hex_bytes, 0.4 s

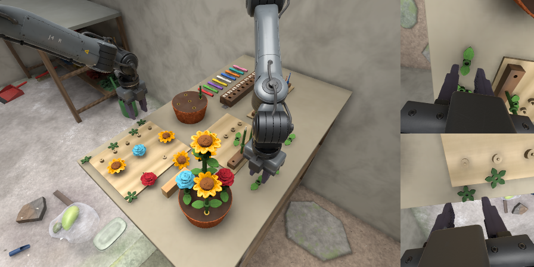R -250 545 662, 0 100 0, -62 0 -79, 48. L 165 542 369, 8 99 9, -73 0 69, 29. Base. Camera 601, -1 71 70, 100 2 0

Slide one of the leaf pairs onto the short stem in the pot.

7F68078018008008007C07F97FF85C80380081CB0A800800800
